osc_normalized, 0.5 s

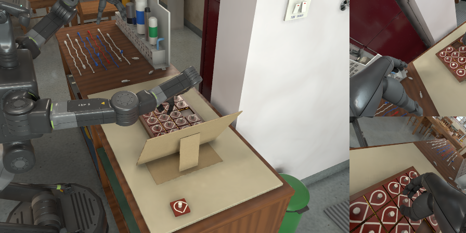R 587 -127 99, -9 -3 -100, -46 89 1, 23, tips 15 28 124, 24 66 125, 6 66 125, -10 40 65, -22 39 59. L 468 187 413, 0 0 -100, -100 0 0, 96, tips 15 12 123, 21 -106 124, 4 -106 125, -13 -107 122, -28 -104 102. Base. Camera 163 -1155 926, 33 72 -61, 91 -41 1

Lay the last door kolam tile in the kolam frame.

[-0.161, -0.569, 0.412, 0.233, -0.208, 0.392, 0.52, 0.000, 0.000, 0.000, 0.000, 0.000, 0.000, 0.000, 0.000, 0.000, 0.000, 0.000, 0.000, 0.000, 0.000, 0.000, -0.001, -0.005, 0.001, 0.000, 0.000, 0.000, -1.00, 0.000, 0.000, 0.000, 0.000, 0.000, 0.000, 0.000, 0.000, 0.000, 0.000, 0.000, 0.000, 0.000, 0.000, 0.000, 0.000, 0.000, 0.000]
